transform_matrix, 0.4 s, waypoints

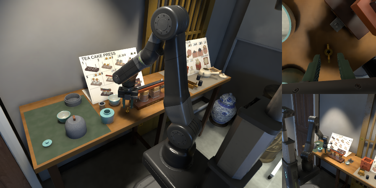R 433 48 852, 0 0 -100, -62 -79 0, 33. Base. Camera -210 476 1472, 64 -52 -56, -59 -81 7
matrix: 0.786 -0.619 0.000 0.433 -0.619 -0.786 0.000 0.048 0.000 0.001 -1.000 0.852; gripper: 0.033
base: 0.000 0.000 0.000

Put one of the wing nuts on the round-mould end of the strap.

matrix: 0.780 -0.626 -0.001 0.434 -0.626 -0.780 -0.001 0.048 0.000 0.001 -1.000 0.814
